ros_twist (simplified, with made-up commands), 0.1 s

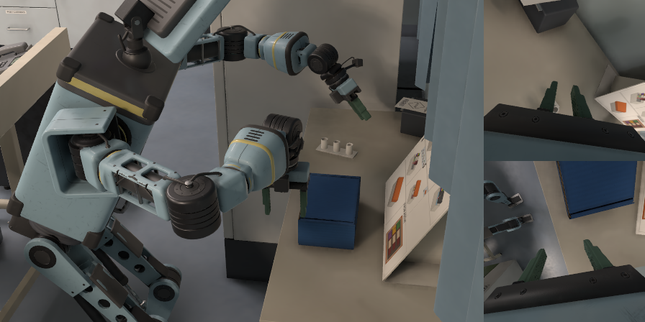R 482 -204 133, 3 0 -100, 99 -12 3, 72. L 692 326 109, 60 -19 -78, 25 -88 41, 27. Base. Camera 545 -1572 1085, -10 85 -51, 99 9 -4

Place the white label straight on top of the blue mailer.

right_twist: {linear: {x: 0.007, y: 0.006, z: 0.004}, angular: {x: -0.03, y: 0.07, z: 0.01}}
right_gripper: {position: 0.068}
left_twist: {linear: {x: 0.066, y: 0.178, z: -0.007}, angular: {x: -0.83, y: -0.27, z: 1.27}}
left_gripper: {position: 0.027}
cmd_vel: {linear: {x: 0.000, y: 0.000}, angular: {z: 0.00}}
